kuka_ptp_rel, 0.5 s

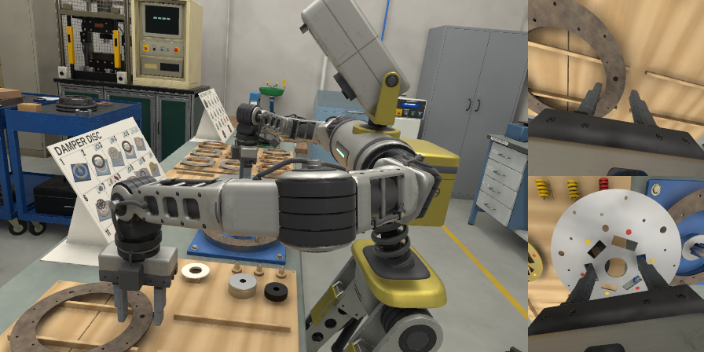R joints 63 69 -53 130 -90 105 49, 328 -269 93, 0 0 -100, -16 99 0, 73. L joints 103 51 -114 90 99 -77 -57, 484 289 35, 0 0 -100, -100 7 0, 50. Torso joints 385. Base. Camera 326 813 457, -5 -95 -30, -100 3 8

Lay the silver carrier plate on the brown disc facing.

R: PTP_REL {A1 18.52, A2 -21.46, A3 -19.15, A4 0.82, A5 3.42, A6 -3.34, A7 34.03}
R: GRIP(64.0)
L: PTP_REL {A1 -0.31, A2 0.10, A3 0.27, A4 -0.63, A5 -0.11, A6 -0.09, A7 -1.48}
